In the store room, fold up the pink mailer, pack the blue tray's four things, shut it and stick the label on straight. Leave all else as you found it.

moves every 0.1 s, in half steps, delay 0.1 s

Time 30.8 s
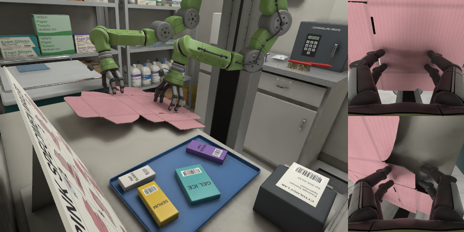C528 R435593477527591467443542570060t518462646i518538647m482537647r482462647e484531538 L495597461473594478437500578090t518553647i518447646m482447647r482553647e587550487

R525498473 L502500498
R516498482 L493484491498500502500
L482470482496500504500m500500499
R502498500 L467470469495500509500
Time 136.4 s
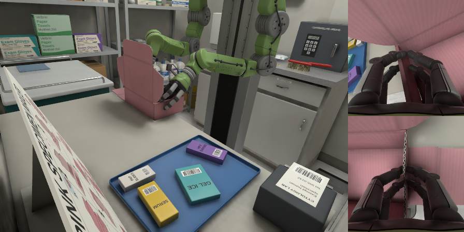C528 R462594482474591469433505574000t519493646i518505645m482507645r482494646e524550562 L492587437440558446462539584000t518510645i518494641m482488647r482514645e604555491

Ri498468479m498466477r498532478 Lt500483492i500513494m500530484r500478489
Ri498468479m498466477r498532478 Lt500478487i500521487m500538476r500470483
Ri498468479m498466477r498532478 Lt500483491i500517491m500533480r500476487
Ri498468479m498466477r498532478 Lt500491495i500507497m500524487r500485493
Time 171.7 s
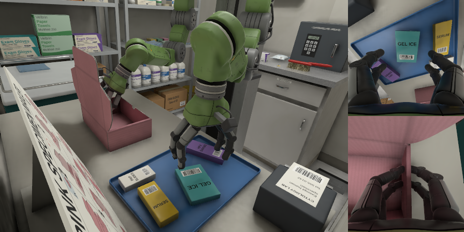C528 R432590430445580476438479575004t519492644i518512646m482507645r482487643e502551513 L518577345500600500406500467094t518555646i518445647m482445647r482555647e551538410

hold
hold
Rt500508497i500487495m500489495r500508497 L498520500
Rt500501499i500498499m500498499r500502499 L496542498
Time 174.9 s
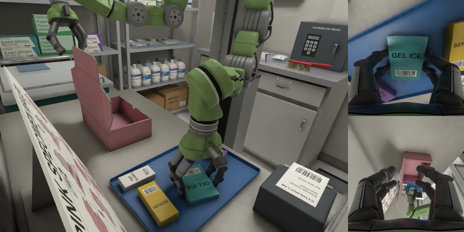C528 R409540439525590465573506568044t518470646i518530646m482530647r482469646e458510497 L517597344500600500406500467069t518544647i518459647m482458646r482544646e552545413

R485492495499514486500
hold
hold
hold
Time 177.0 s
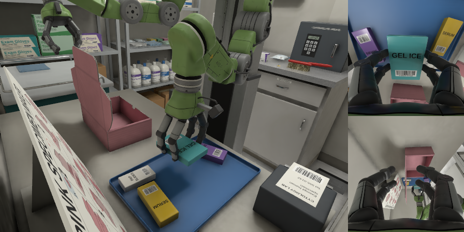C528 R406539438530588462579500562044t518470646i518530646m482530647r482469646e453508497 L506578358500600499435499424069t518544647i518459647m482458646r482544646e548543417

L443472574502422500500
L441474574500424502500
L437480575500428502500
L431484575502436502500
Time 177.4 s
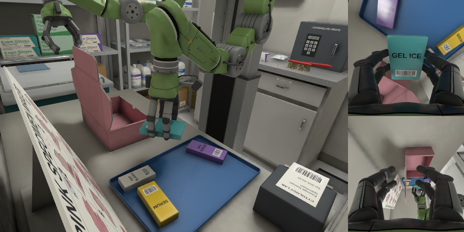C528 R406539438530588462579500562044t518470646i518530646m482530647r482469646e453508497 L494572372500600499486499401069t518544647i518459647m482458646r482544646e545538424

L425488576502450500500
L422492578500460500500
L418498581500466502500
L418500583502466502500
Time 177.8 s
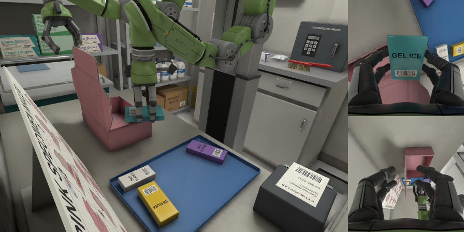C528 R406539438530588462579500562044t518470646i518530646m482530647r482469646e453508497 L478570388501600499524499403069t518544647i518459647m482458646r482544646e538536428

L416500583502466502500
L418500581500466502500
L421506576500466502500
L429516570500468502500
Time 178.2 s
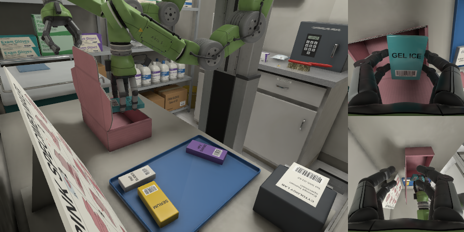C528 R406539439530588462579500562044t518470646i518530646m482530647r482469646e453508497 L461571404501600499546499411069t518544647i518459647m482458646r482544646e527536432

L443534556500476502500
L460556542500484504500
L478580524500492504500
L491592511
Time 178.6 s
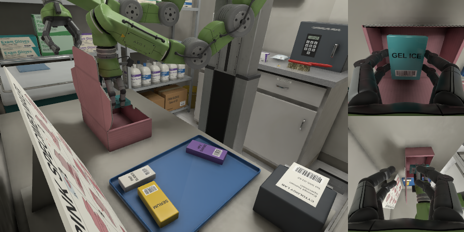C528 R406539439530588462579500562044t518470646i518530646m482530647r482469646e453508497 L448578417501600499562499421069t518544647i518459647m482458646r482544646e519537436

L498574502
L502548500
L504528498
L506522497t500487499i500520497m500520498r500479498
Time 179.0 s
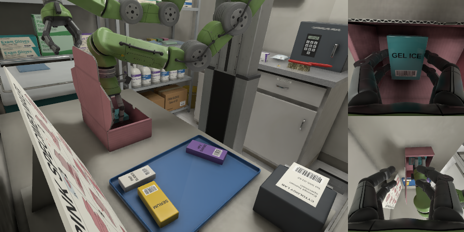C528 R406539439530588462579500562044t518470646i518530646m482530647r482469646e453508497 L446594418501600500563499422069t518544647i518459647m482458646r482544646e520539437

L504512498t500496500i500507500m500507500r500493500
Lt500501500i500499500m500499500r500501500
Lt500501500m500499500r500501500
Lt500502500i500498500m500498500r500501500
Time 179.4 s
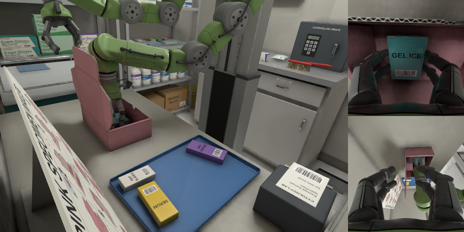C528 R406539439530587462579500562044t518470646i518530646m482530647r482469646e453508497 L446597418500600500562500422073t518545647i518457647m482457647r482545647e521539437

Lt500502500i500498500m500498500r500502500
Lt500503500i500497500m500497500r500503500
Lt500502500
Lt500501500i500497500m500497500
Lm500497500
Li500498500
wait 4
L504498500m500499499
hold
hold
L504498500
Lm500499500
L504496500
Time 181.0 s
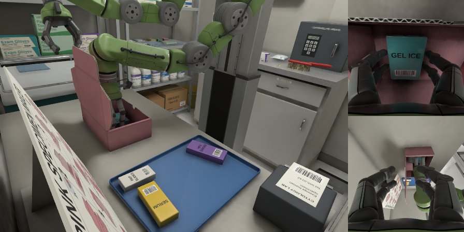C528 R406539439530587462579500562044t518470646i518530646m482530647r482469646e453508497 L446597418500600500562500422080t518548647i518452647m482452646r482548647e521540437

L504484502
L504466500m500500501
L506440495
L511420491t500497500i500502500m500504500r500497500
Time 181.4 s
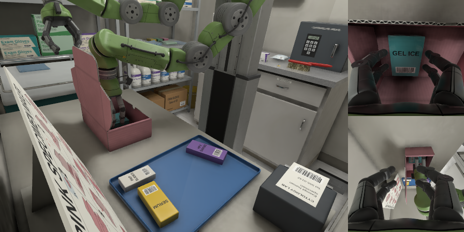C528 R406539439530587462579500562044t518470646i518530646m482530647r482469646e453508497 L446592418500600499562500422080t518548647i518452647m482451647r482548647e521540437

L520420480500508500500t500495500i500505500m500505500r500495500
L533432465500518498500
L548452443502532498500m500504500r500496500
L563466427502540498500i500503500m500504500r500497500
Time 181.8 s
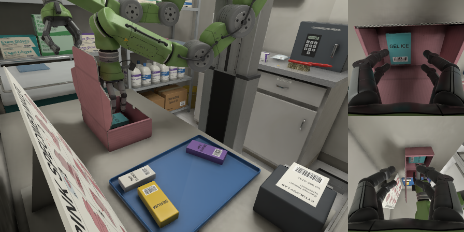C528 R406539439530587462579500562044t518470646i518530646m482530647r482469646e453508497 L451577413499600499556500417072t518544647i518456647m482455647r482544647e522538435

L572476418500544498500t500493499i500512499m500513499r500487499
L576480414500546498500t500498500i500503500m500503500r500496500
L577484412500546498500t500501500i500498500m500498500r500502500
L577484410500546498500t500503500
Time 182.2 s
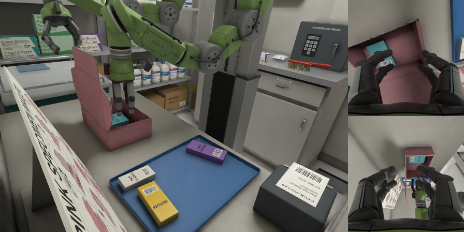C528 R406539438530587462579500562044t518470646i518530646m482530647r482469646e453508497 L465573396499600500527501404062t518540646i518463646m482463646r482537646e529538430

L574486412498546498500
L567488411498546498500
L557496408498548498500
L547502405496552498500
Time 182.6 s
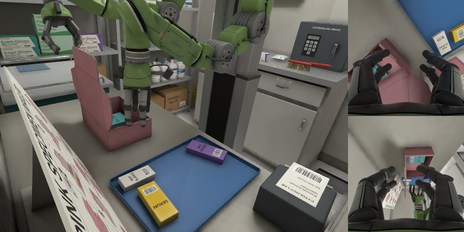C528 R406539439530587462579500562044t518470646i518530646m482530647r482469646e453508497 L479570378500600500495500400069t518543646i518458647m482458646r482542646e536535423

L538508404496552500500
L533510404496552500500
L529512407496550500500
L527510411496548500500
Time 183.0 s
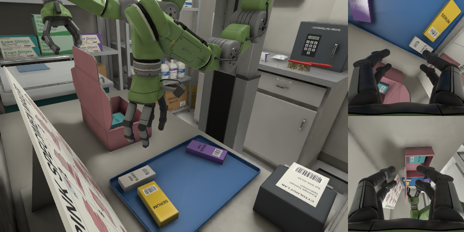C528 R406539438530588462579500562044t518470646i518530646m482530647r482469646e453508497 L486572358500600499459499409069t518543646i518458647m482458646r482542646e537533414

L528510417494544501500
L526510421494542501500
L523510427496540502500
L519508432496538502500
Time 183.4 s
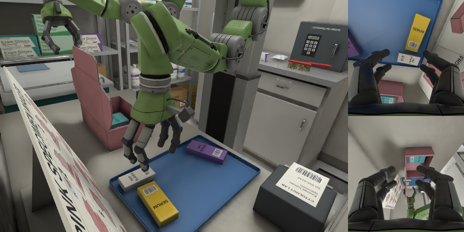C528 R406539438530588462579500562044t518470646i518530646m482530647r482469646e453508497 L491575340499600497433497426069t518543646i518458647m482458646r482542646e537529404

L518506440496532500500
L517506448496528500500
L511502469496518502500
Le499462494
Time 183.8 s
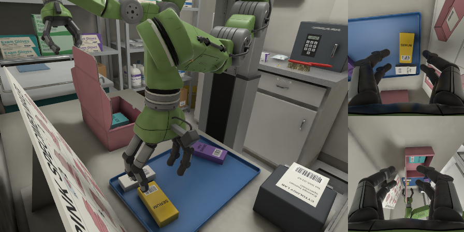C528 R406539438530588462579500562044t518470646i518530646m482530647r482469646e453508497 L495577328498600497418496443069t518543646i518458647m482458646r482542646e537523396

Le498466500
hold
Le496462498
hold
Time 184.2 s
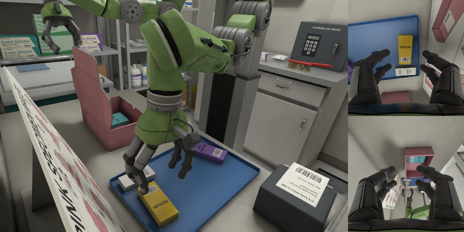C528 R406539438530588462579500562044t518470646i518530646m482530647r482469646e453508497 L495577328497600496417495444069t518543646i518458647m482458646r482542646e538523396

L500500504
Le496462498
L500498504
Le498460496
Le498460496
Le498460496
hold
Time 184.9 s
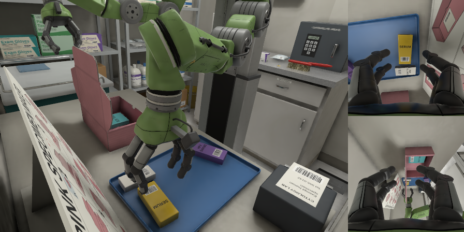C528 R406539438530588462579500562044t518470646i518530646m482530647r482469646e453508497 L495577328497600496417495444069t518543646i518458647m482458646r482542646e538523396

hold
L500522502
L500546502500502500500
L500560504
L500558502
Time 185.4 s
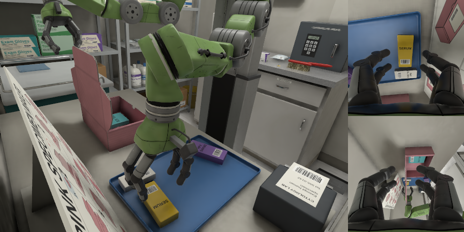C528 R406539438530588462579500562044t518470646i518530646m482530647r482469646e453508497 L494583328497600496417495445069t518543646i518458647m482458646r482542646e538524396

L502552504
L502540504
L509524505502500498500
L515510511504500498500
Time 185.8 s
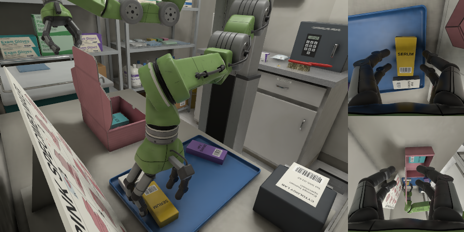C528 R406539438530588462579500562044t518470646i518530646m482530647r482469646e453508497 L495593328497600496417496445069t518543646i518458647m482458646r482542646e538526396

L517500510504500498500
L515502513504500498500
L511506507
L507512505502500498500
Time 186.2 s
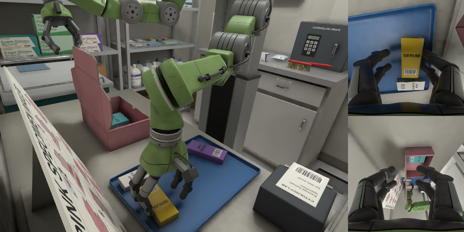C528 R406539438530588462579500562044t518470646i518530646m482530647r482469646e453508497 L497595330499600499417499445069t518543646i518458647m482458646r482542646e539527396

L502510502
hold
hold
Lt500497500i500503500m500503500r500497500
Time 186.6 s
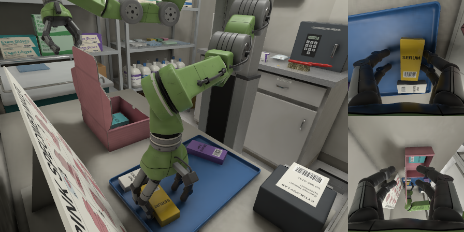C528 R406539438530588462579500562044t518470646i518530646m482530647r482469646e453508497 L497596330500600500417500445069t518543646i518458647m482458646r482542646e538526396

Lt500495500i500505500m500505500r500495500
Lt500495500r500495500
Lt500495500i500505500m500505500r500495500
Lt500495500i500505500m500505500r500495500
Lt500495500i500505500m500505500r500495500
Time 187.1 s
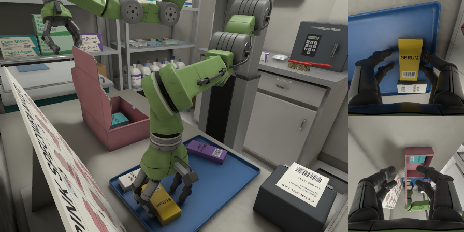C528 R406539438530588462579500562044t518470646i518530646m482530647r482469646e453508497 L498596330500600500417500445059t518537646i518462647m482463646r482538647e538526396

Lt500495500i500505500m500505500r500495500
Lt500495500i500505500m500505500r500495500
Lt500496500i500505500m500505500r500495500
Lt500496500i500505500m500505500r500495500
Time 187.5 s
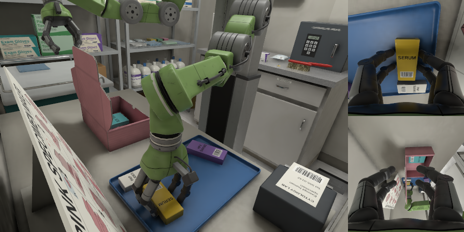C528 R406539438530588462579500562044t518470646i518530646m482530647r482469646e453508497 L498596330500600500417500445048t518531646i518468647m482468647r482532647e538526396

Lt500496500i500505500m500505500r500495500
Lt500499500i500501500m500501500r500499500
Lt500494498i500511497m500510497r500489497
Lt500487496i500520494m500520494r500480494
Lt500482494i500527491m500526491r500474491
Lt500483495
Li500525492m500524492
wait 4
L502496504
hold
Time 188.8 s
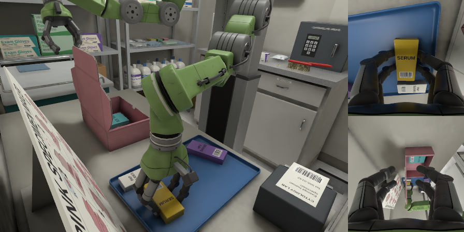C528 R406539438530588462579500562044t518470646i518530646m482530647r482469646e453508497 L498596330500600500417500445039t518528646i518472646m482473646r482528646e538526396

hold
hold
L502484502
L503468506
L498444518500496500500
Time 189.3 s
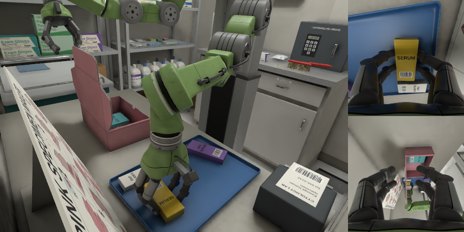C528 R406539438530588462579500562044t518470646i518530646m482530647r482469646e453508497 L498596330500600500417500445039t518528646i518472646m482473646r482528646e538527396

L491430535500486500500
L483430554500462500500
L477442573500440500500
L470456585502428500500
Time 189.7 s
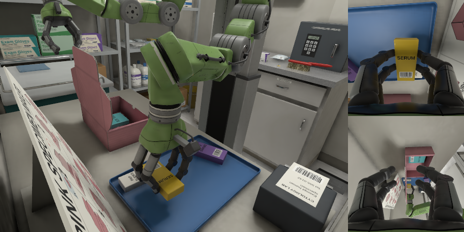C528 R406539438530588462579500562044t518470646i518530646m482530647r482469646e453508497 L496583336500600499424499435039t518527646i518472646m482473646r482528646e539529401

L467466594502424500500
L466470598502424500500
L466470600502424500500
L464472600504424500500
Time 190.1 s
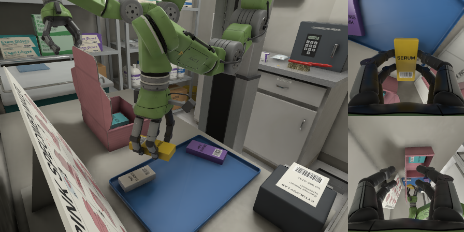C528 R406539438530588462579500562044t518470646i518530646m482530647r482469646e453508497 L489576354500600498466498406039t518527646i518472646m482473646r482528646e539533412

L460476599504424500500
L452484597502434500500
L443490594502444500500
L437496593502452500500
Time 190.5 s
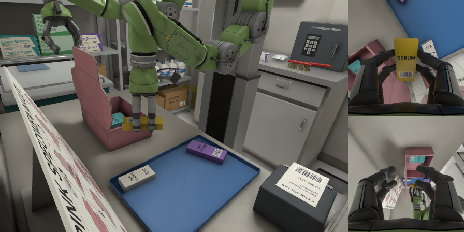C528 R406539438530588462579500562044t518470646i518530646m482530647r482469646e453508497 L481571374500600499517499401039t518527646i518472646m482473646r482528646e537535421

L435500591502454500500
L436508587502456502500
L444518578502458502500
L456538561502468502500
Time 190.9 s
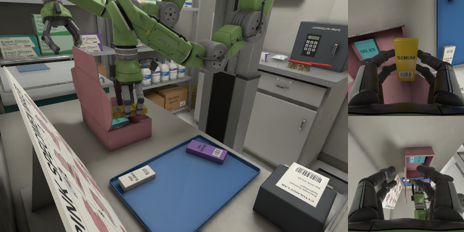C528 R406539438530588462579500562044t518470646i518530646m482530647r482469646e453508497 L467571392500600499548499413039t518527646i518472646m482473646r482528646e530537427

L468558545500480502500
L483580526500490502500
L493590513
L500572504
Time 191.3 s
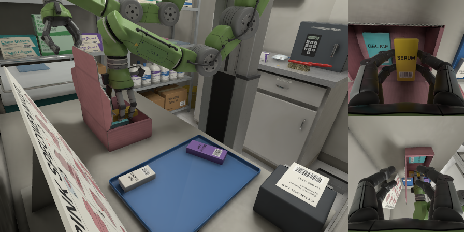C528 R406539439530588462579500562044t518470646i518530646m482530647r482469646e453508497 L459583402501600499562499422039t518527646i518472646m482473646r482528646e528542431

L502546502
L504528500
L504522500t500487497i500519495m500518495r500481495
L504512500t500496499i500507499m500506499r500493499
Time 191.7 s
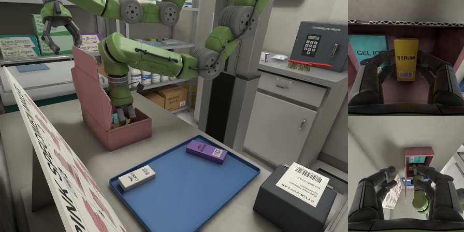C528 R406539439530588462579500562044t518470646i518530646m482530647r482469646e453508497 L459595402500600500563500422039t518527646i518472646m482473646r482528646e529544432

Lt500501500i500499500m500499500r500501500
Lt500501500i500499500m500499500r500501500
Lt500502500i500498500m500498500r500502500
Lt500502500i500498500m500498500r500502500
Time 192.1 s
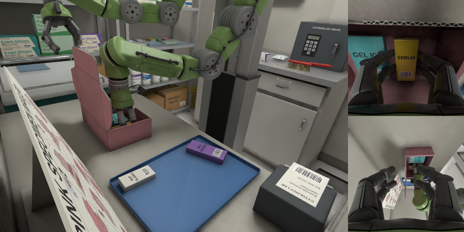C528 R406539439530588462579500562044t518470646i518530646m482530647r482469646e453508497 L459596402500600500563500422043t518529646i518471647m482471646r482530647e530544432

Lt500505500i500494500m500494500r500505500
Lt500505500i500493500
Li500493500
Li500494500
